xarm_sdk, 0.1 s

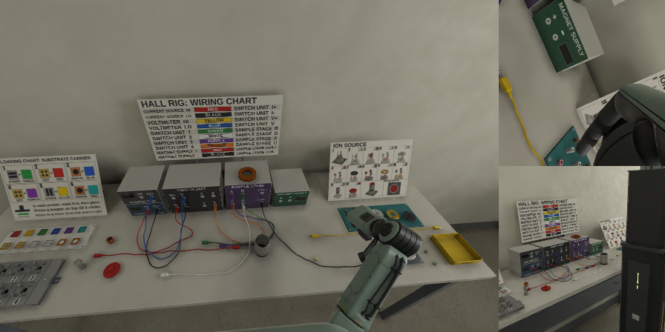R 485 466 140, 41 14 -90, -26 96 3, 15, tips 19 32 148, 20 80 150, 8 52 89, -13 48 80. Base. Head 86 42. Camera 36 84 841, 5 74 -67, 100 -7 0
arm.set_servo_cartesian([484.6, 466.2, 139.5, 178.3, 25.5, -165.4])
arm.set_gripper_position(112)
arm.move_thumb(18.9, 32.0, 148.5)
arm.move_index(20.1, 80.2, 150.3)
arm.move_middle(8.3, 52.5, 89.3)
arm.move_ring(-13.3, 48.4, 79.6)
base.move(0.0, 0.0, 0.0)
head.move(85.9, 41.9)

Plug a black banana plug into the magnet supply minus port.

arm.set_servo_cartesian([497.2, 448.7, 129.1, 178.2, 29.3, -157.7])
arm.set_gripper_position(116)
arm.move_thumb(19.1, 32.0, 148.5)
arm.move_index(20.1, 79.9, 150.3)
arm.move_middle(8.2, 52.6, 89.6)
arm.move_ring(-13.3, 48.4, 79.7)
